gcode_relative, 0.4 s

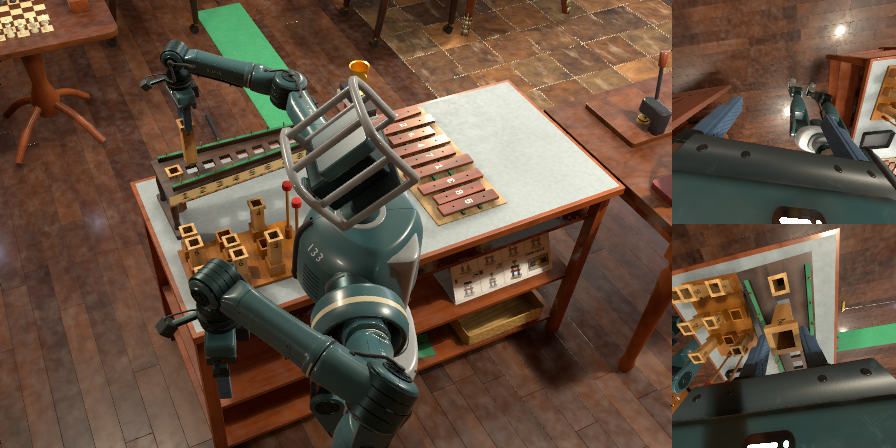R 430 -613 334, 0 1 -100, 37 -93 -1, 41. L 292 297 511, 0 0 -100, 0 -100 0, 110. Base. Camera 194 1023 1577, -8 -70 -71, -100 9 2

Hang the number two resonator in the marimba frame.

T1 G91 G1 X1.5 Y1.3 Z-22.5 A0.0 B0.0 C0.0 S33.0
